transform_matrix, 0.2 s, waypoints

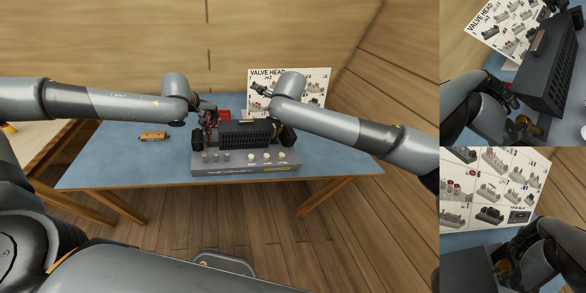R 632 -148 967, 0 0 -100, 81 -59 0, 28, tips 17 25 123, 26 69 124, 6 71 125, -13 41 61. L 562 142 967, 1 0 -100, -90 43 -1, 24, tips 23 -26 123, 25 -66 124, 6 -67 124, -13 -42 57. Camera 129 15 1357, 65 12 -75, 19 -98 0
right matrix: 0.589 0.808 0.002 0.632 0.808 -0.589 -0.004 -0.148 -0.002 0.004 -1.000 0.967; gripper: 0.028; thumb: 0.017 0.025 0.123; index: 0.026 0.069 0.124; middle: 0.006 0.071 0.125; ring: -0.013 0.041 0.061
left matrix: -0.431 -0.902 0.011 0.562 -0.902 0.431 0.001 0.142 -0.005 -0.009 -1.000 0.967; gripper: 0.024; thumb: 0.023 -0.026 0.123; index: 0.025 -0.066 0.124; middle: 0.006 -0.067 0.124; ring: -0.013 -0.042 0.057

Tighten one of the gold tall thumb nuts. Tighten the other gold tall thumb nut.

right matrix: 0.584 0.812 0.006 0.627 0.812 -0.584 -0.011 -0.154 -0.006 0.011 -1.000 1.000; gripper: 0.043; thumb: 0.017 0.016 0.124; index: 0.026 0.078 0.125; middle: 0.006 0.078 0.125; ring: -0.013 0.040 0.065
left matrix: -0.430 -0.903 0.016 0.558 -0.903 0.430 -0.004 0.150 -0.003 -0.016 -1.000 1.004; gripper: 0.042; thumb: 0.019 -0.016 0.124; index: 0.026 -0.077 0.125; middle: 0.006 -0.077 0.125; ring: -0.013 -0.041 0.062
